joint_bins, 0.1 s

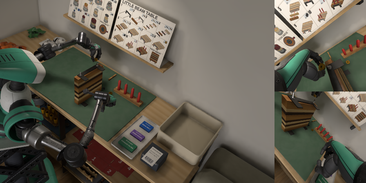R joints 99 60 -70 112 90 -70 10, 537 -146 1030, 0 0 -100, 73 68 0, 10, tips 18 29 106, 18 65 108, 7 44 74, -10 40 66, -21 40 60. L joints 93 39 -48 97 46 -114 63, 609 221 1116, 4 -2 -100, -88 -48 -2, 20, tips 15 -28 124, 23 -64 125, 6 -63 125, -10 -43 56, -22 -42 51. Torso joints 209. Base. Camera 45 -1182 2232, 41 62 -67, 89 -44 14

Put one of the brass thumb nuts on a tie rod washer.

128 128 128 128 128 128 128 28 128 128 128 128 128 128 128 128 128 128 128 128 128 128 128 125 128 130 130 128 131 132 13 128 128 128 128 128 128 128 128 128 128 128 128 128 128 128 128 128 128 128
